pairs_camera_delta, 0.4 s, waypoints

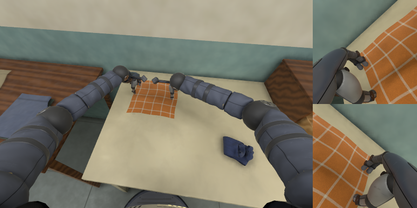R 92 -66 816, 0 59 80, 13 -80 59, 57, tips 15 11 124, 24 83 126, 7 83 125, -10 40 66, -21 39 60. L -119 -97 838, 0 60 80, -23 78 -58, 56, tips 15 -11 124, 23 -83 125, 6 -83 125, -10 -40 66, -21 -39 59. Base. Head 0 53. Camera 639, 0 -61 -79

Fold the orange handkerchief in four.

R: position x=+4 y=+10 z=+7 grip=-1 thumb thumb_x=+0 thumb_y=+0 thumb_z=+0 index index_x=+0 index_y=+0 index_z=+0 middle middle_x=+0 middle_y=+0 middle_z=+0 ring ring_x=+0 ring_y=+0 ring_z=+0 little little_x=+0 little_y=+0 little_z=+0 | L: position x=+3 y=+11 z=+7 rotation rx=+0.0 ry=-0.2 rz=-0.2 grip=+1 thumb thumb_x=+0 thumb_y=+0 thumb_z=+0 index index_x=+0 index_y=+0 index_z=+0 middle middle_x=+0 middle_y=+0 middle_z=+0 ring ring_x=+0 ring_y=+0 ring_z=+0 little little_x=+0 little_y=+0 little_z=+0 | base forward=+0 left=+0 turn_left=+0.0
